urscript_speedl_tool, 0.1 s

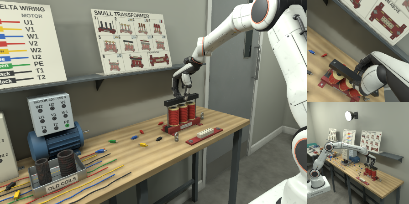R 147 270 1022, 2 100 -1, -61 2 79, 22, tips 22 46 176, 34 89 178, 9 89 178, -14 60 80, -31 59 72. Camera 1300, -1 27 96, 100 4 0

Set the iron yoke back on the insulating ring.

speedl(in_tool([-0.003, -0.004, 0.048, 0.00, 0.00, 0.00]), a=5)
rq_move(243)
set_thumb([0.000, 0.000, 0.000])
set_index([0.000, 0.000, 0.000])
set_middle([0.000, 0.000, 0.000])
set_ring([0.000, 0.000, 0.000])
set_little([0.000, 0.000, 0.000])
